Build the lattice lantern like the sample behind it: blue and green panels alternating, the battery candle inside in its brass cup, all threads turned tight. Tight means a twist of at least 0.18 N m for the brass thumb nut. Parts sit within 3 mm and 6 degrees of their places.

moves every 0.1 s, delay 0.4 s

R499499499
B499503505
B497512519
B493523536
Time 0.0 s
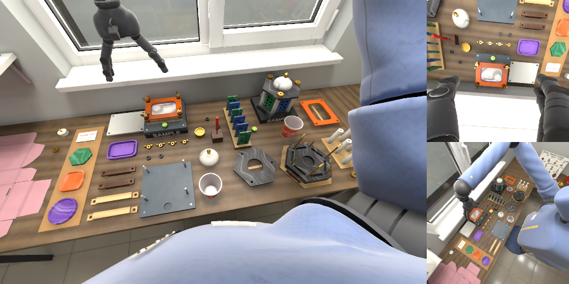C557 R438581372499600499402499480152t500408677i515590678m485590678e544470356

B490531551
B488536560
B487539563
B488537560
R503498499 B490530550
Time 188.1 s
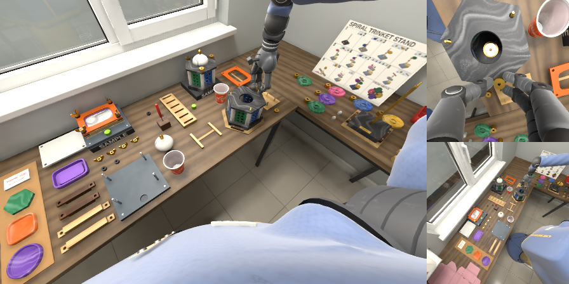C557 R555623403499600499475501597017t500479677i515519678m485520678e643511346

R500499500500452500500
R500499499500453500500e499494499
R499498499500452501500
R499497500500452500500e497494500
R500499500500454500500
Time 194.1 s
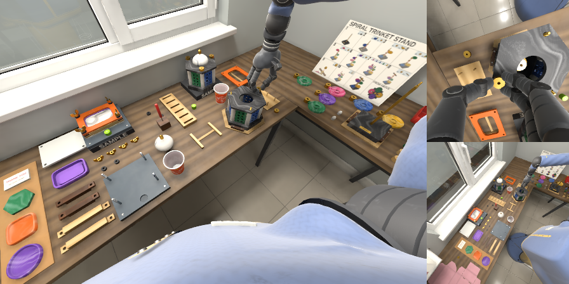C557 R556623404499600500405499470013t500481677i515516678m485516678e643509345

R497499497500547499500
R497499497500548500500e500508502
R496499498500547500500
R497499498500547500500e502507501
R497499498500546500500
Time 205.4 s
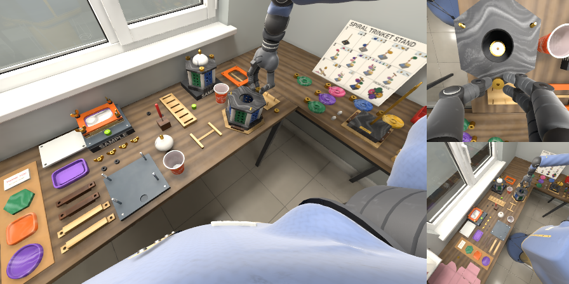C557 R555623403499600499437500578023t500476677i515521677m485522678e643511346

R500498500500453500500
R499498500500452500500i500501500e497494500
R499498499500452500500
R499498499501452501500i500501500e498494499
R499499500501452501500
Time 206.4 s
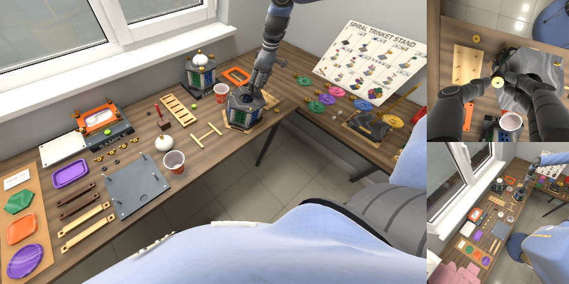C557 R555623404499600499440499420026t500475677i515523678m485524679e640504345

R499497499500453500500e497493499
R499498498500453501500
R498498498500452501500e497493499
R499499498501452500500
R499498498501452500500
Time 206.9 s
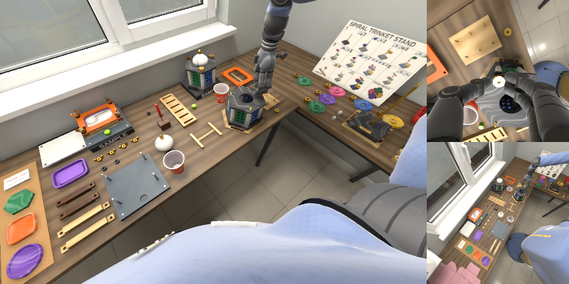C557 R555623404499600499514499401026t500475677i515523678m485524679e639501345

R499498498500453500500e496493500
R499498498500452500500
R499498499500452501500e495491499
R500499498500452501500
R500498498501452500500
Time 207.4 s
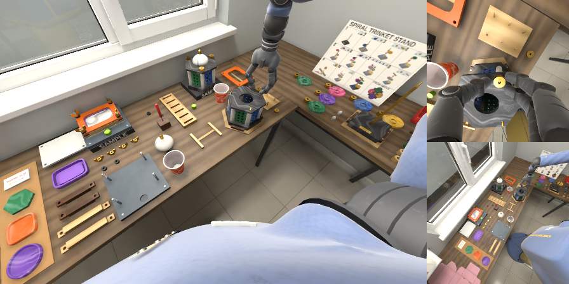C557 R554623404499600499586501450026t500475677i515524678m485524679e637497344

R499498498501452500500e496492499
R500498498500456500500
R499498498500473500500
R500499499500491500500
R500499499
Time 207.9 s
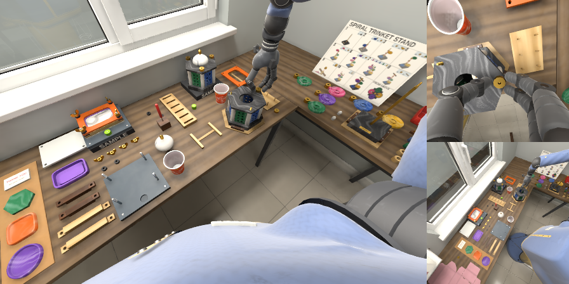C557 R555623403499600499589501546026t500475677i515524678m485524679e635492343

R500498499500500500500
R499498499
Rt500504500i500496500m500495499
R499499498500501500500t500505500i500495500m500494499
R500498498t500505500i500495500e506510501
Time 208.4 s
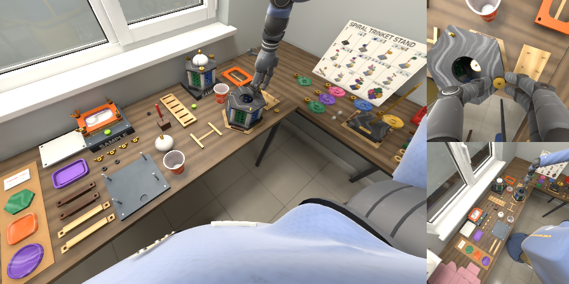C557 R555623403499600499562501578026t500475677i515524678m485524679e633489343

R500498499500501500500t500505500i500495500m500495500e509514501
R499499499500502500500t500505500i500495500m500496500e508514502
R499499499500505500500t500501500i500499500m500501500e506513503
R498499499500509500500t500510496i500493497m500494497e507516503
R499499499500523500500t500519491i500485494m500485494e508520504
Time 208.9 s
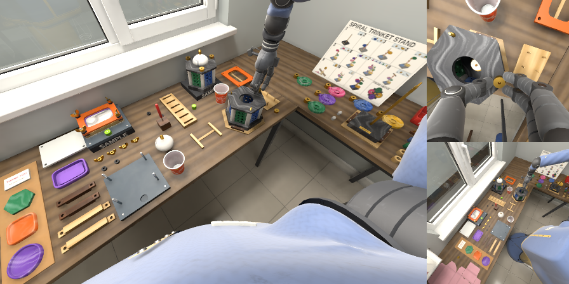C557 R555623403499600499563501578017t500479677i515519678m485519678e634490343

R499499500500536500500t500523489i500482492m500482493
R499499500500543499500t500520491i500484493m500484494
R498498500500547499500t500522489i500483492m500483493
R498498500500548499500t500525488i500481492m500481492e503509502
R499498500500548500500t500524488
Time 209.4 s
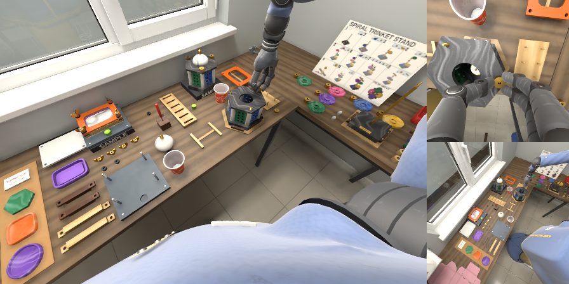C557 R555623403499600499576502565012t500482676i515517678m485518677e638498344

R499498499500549500500e503509501
R500498499500548499500e501504501
R500498499500546499500e499500501
R499498499500545500500
R500498499500547500500e502507501
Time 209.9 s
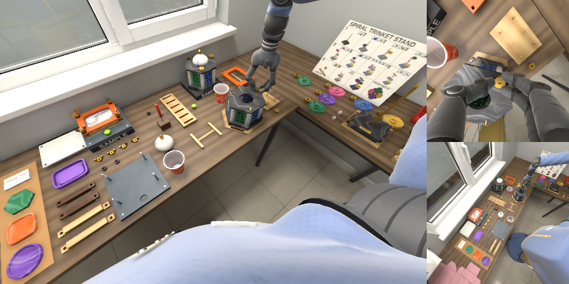C557 R555623404498600499597501474011t500483676i515516677m485517677e640503345

R500498498499549500500
R499498498499549499500
R499498498499548499500e503509502
R499498498500548500500
R499498497500548500500e504508500
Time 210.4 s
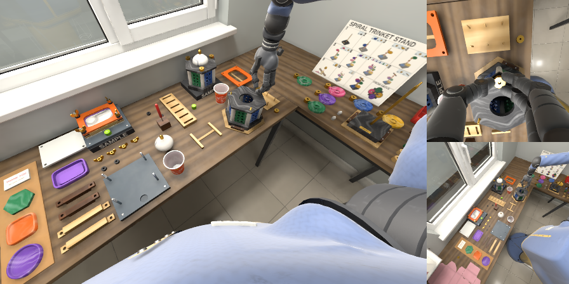C557 R555623404499600500540500408011t500483676i515516677m485516677e641505345

R499498497499547499500
R499498497499547499500e501507502
R498498497500545500500
R498498497500537500500e499496499
R498498498499528500500e496489499
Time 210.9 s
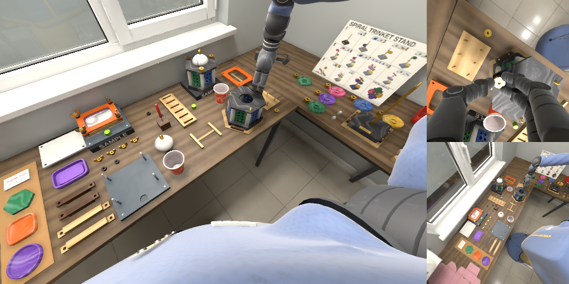C557 R556623404499600500452499412010t500483676i515516677m485516677e642509345

R498498498500523500500
R498498498500522500500
R498498498500522500500e501504501
R498498498500522500500
R498498498500522500500
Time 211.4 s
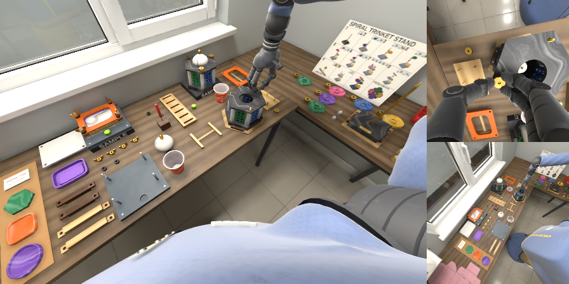C557 R556623404499600499407499464010t500483676i515516677m485516677e642508345

R498498498500522500500
R498498498500522500500e502504500
R498498498500522501500
R498498498500523500500e501500499
R498498498500523500500e498496500
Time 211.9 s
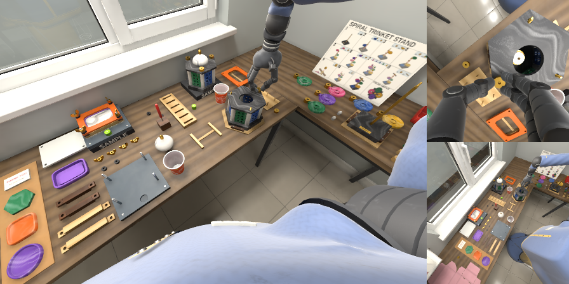C557 R556623404499600500400499505010t500483676i515516677m485516677e643510345

R497498498500522500500
R497498498500522500500
R498498498500522500500e502504500
R498498498500522500500
R498498498500523500500
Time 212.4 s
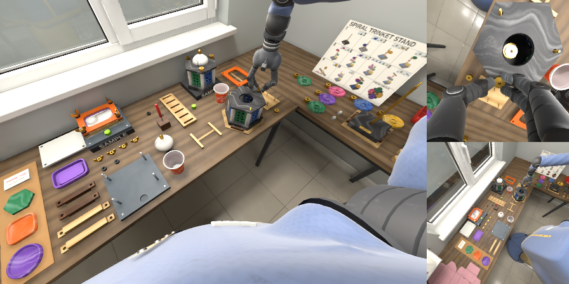C557 R556623403499600499410500543010t500483676i515516677m485516677e643509345

R498498498500522501500e500498499
R498498498500517501500e498491498
R498498499500511500500
R498498499500508500500e499498500
R499498499500499500500
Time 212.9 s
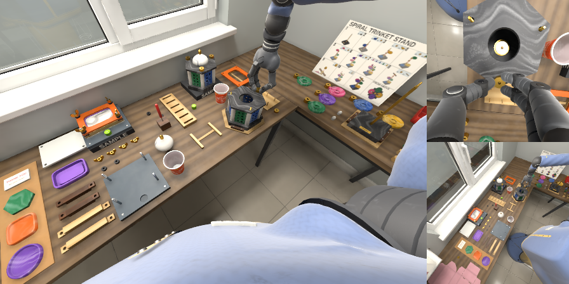C557 R556623403499600499435500576011t500483676i515515677m485517677e643511345

hold
hold
hold
hold
R499498499500501500500t500519491i500485493m500484493
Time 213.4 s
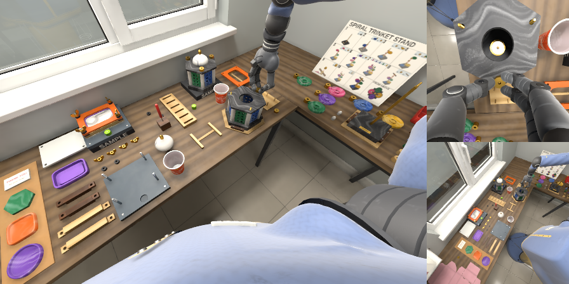C557 R556623403499600499447501585010t500483676i515515677m485517677e642507345

Rt500508497i500494498m500494498
Rt500499500i500501500m500501500
R499497499501500500500t500498500i500502500m500502500
R500489499501497500500t500497500i500503500m500503500
R502480499500491500500t500497500i500504500m500504500
R513477498500479500500t500493500i500508500m500507500
R525481498500467500500
R530495498500461501500t500495500
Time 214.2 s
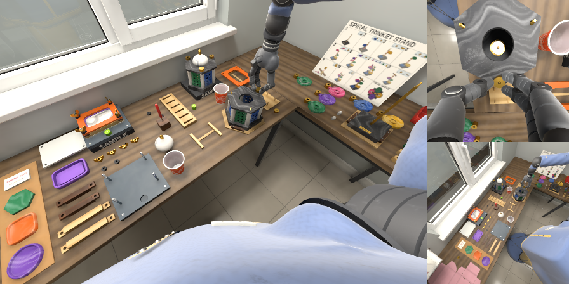C557 R556623403499600499447500585015t500480676i515517678m485519678e642507345

R530510498500459500500e518507487
R529519499500458500500e515508489
R526520499501457500500e514509490
R524521498501457500500e513510491
R523523497501457499500e511510493
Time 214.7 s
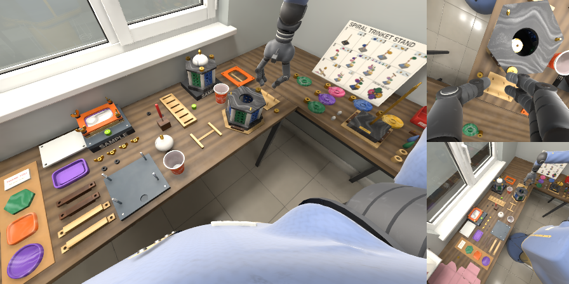C557 R565615403498600499415499552029t500473676i515525678m485526678e649505338

R521527498501457500500e510513495
R518531499501457500500e508513497
R515534499501457500500e506517500
R510533498501462500500e507527502
R505529498500471500500e508532503
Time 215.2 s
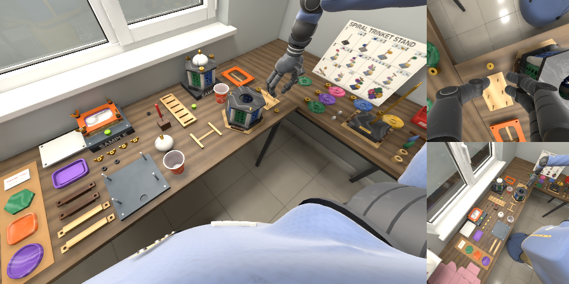C557 R580627403499600499403499474031t500472676i515526678m485526678e656509333

R503522498500481500500e505527503
R501515499501488500500e503518502
R499509499
R498504499
R499501499
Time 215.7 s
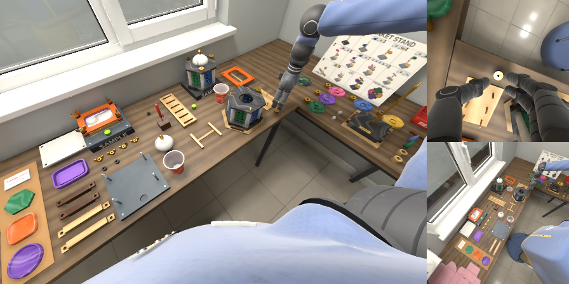C557 R587647402499600499447498415031t500472676i515526678m485526678e660520333

hold
hold
hold
hold
hold
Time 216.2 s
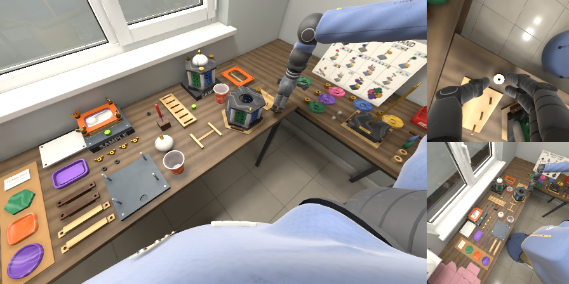C557 R587651403499600500454499411031t500472676i515526678m485526678e660525333

hold
R499499498
R499500499
R499501499
R498501499
R498502499
R499503500
R500503499
R499503499
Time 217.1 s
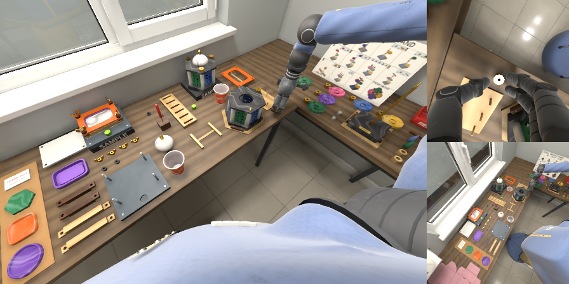C557 R587652403499600500454499411031t500472676i515526678m485526678e660525334

R499503499
R499504499
R499504499
R499504499500499500500
R500503499e502509500
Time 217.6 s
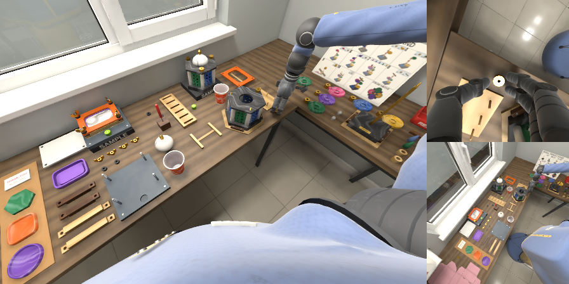C557 R587655403499600500454499411031t500472676i515526678m485526678e660526334

R500502499
R500498499t500499501e499499501
hold
hold
hold
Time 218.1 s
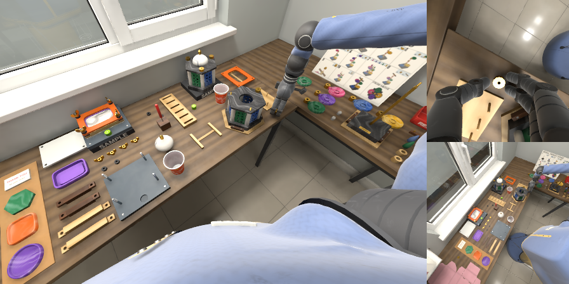C557 R587657403499600500454499411031t500473676i515526678m485526678e660528335

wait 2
Rt500505500i500496500m500496500
hold
Rt500505500
Rt500505500i500496500m500496500
Rt500505500i500496501m500496501
Rt500505500
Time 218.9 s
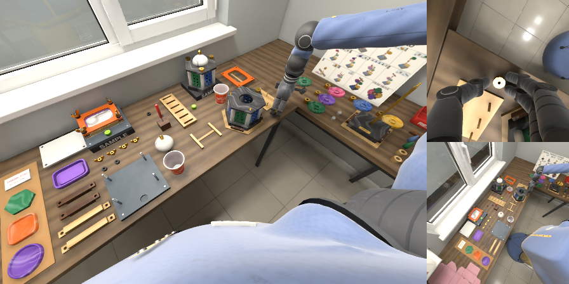C557 R587657403499600500454499411028t500474677i515525678m485525678e660528335

Rt500505500i500495500m500496500
Rt500505500i500494500m500494500
Rt500500499i500499500m500494500
Rt500503499i500497499m500498499
Rt500507497i500495498m500497498
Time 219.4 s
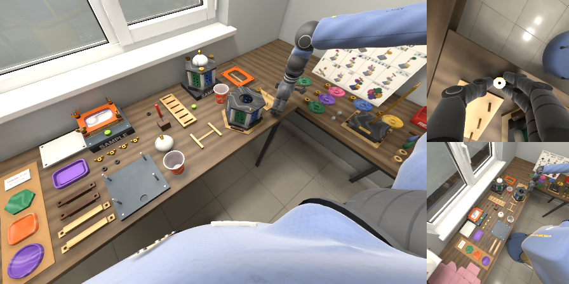C557 R587657403499600500454499411017t500480677i515520679m485519678e660528335

Rt500512496i500492497m500495497
hold
R499499499500501500500m500493497
R499494499500498500500i500491497
R499484499500491500500
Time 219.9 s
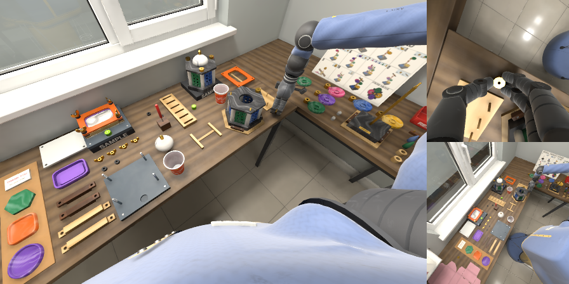C557 R587657403499600500454499411014t500481677i515518679m485517678e660528335

R498471498500480500500
R496462496500466500500e501482494
R493459494500457500500e500480494
R490461493500455500500e498481496
R488466492500454500500e497482497
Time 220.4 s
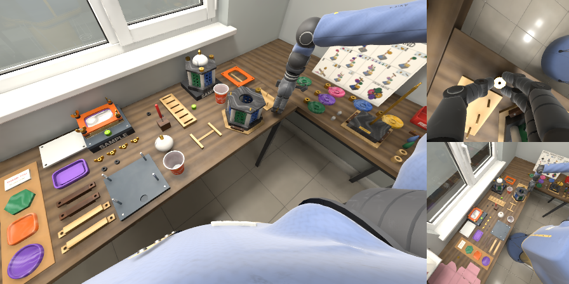C557 R587653403499600499463499407012t500482676i515518678m485517678e660527334

R486470490500454500500e496483498
R484473488500454500500e495485499
R482476486500454500500e495487500
R480479485499454500500e495487501
R479482484499454500500e494487502
